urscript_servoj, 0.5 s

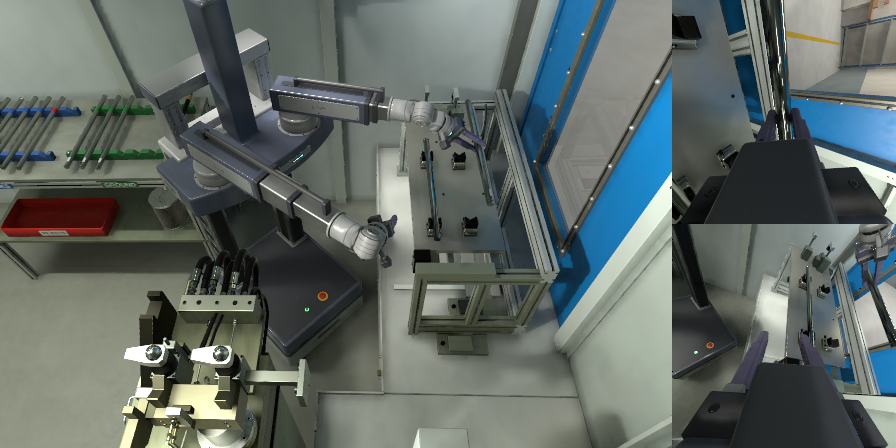R joints -8 94 104 52 -107 -128, 547 82 225, -40 70 -59, 66 67 34, 46. L joints 30 5 16 -20 -38 114, 552 521 227, 58 58 -58, 41 41 81, 22. Torso joints 757. Camera 1123 -561 1315, -48 38 -79, 68 73 -6
servoj([-0.1423, 0.094, 0.104, 0.9015, -1.8747, -2.2416]) # right
rq_move(110) # right
servoj([0.5298, 0.005, 0.016, -0.3410, -0.6635, 1.9919]) # left
rq_move(186) # left
set_torso([0.757])

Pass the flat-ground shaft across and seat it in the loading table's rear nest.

servoj([0.5293, 0.005, 0.016, -0.3419, -0.6597, 1.9924]) # left
rq_move(255) # left
set_torso([0.700])
